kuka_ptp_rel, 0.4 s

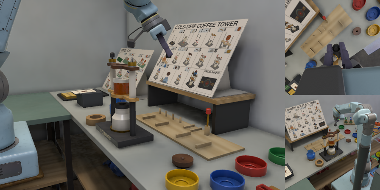R joints 41 19 34 101 -46 44 32, 590 -161 1107, 44 -26 -86, -51 -86 -1, 16. Torso joints 501. Camera 115 -840 1146, 48 85 -21, 87 -49 0

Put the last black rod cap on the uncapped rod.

PTP_REL {A1 1.34, A2 -11.95, A3 1.32, A4 13.24, A5 6.39, A6 -3.71, A7 3.19}
GRIP(9.3)
